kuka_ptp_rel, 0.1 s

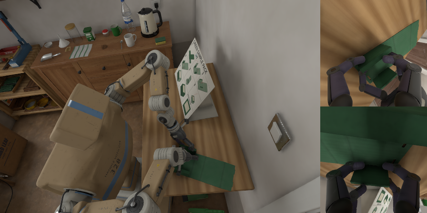R joints 113 -2 -106 89 -50 11 16, 410 67 6, 13 39 -91, -98 18 -6, 39, tips 0 -28 130, 0 28 131. L joints 127 21 -114 123 -53 -6 -24, 416 94 35, 39 -27 -88, 72 -50 48, 37, tips 0 27 129, 0 -26 130. Torso joints 372. Base. Camera 473 -294 922, -21 58 -79, 98 14 -16

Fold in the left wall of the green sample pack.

R: GRIP(45.8)
L: PTP_REL {A1 0.03, A2 0.44, A3 0.04, A4 -0.04, A5 0.26, A6 0.30, A7 -1.19}
L: GRIP(35.4)
